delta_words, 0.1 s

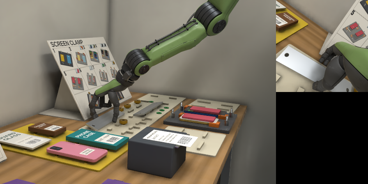R -101 326 1136, -2 100 -3, -93 -1 37, 56, tips 15 10 125, 24 80 125, 7 81 126, -10 40 66. Base. Camera 345, 1 20 98, 100 -4 0

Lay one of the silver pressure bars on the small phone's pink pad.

R right 2 up 1 tipaway 0 close 4t500504499i500500500m500501500r500500500 B500500500
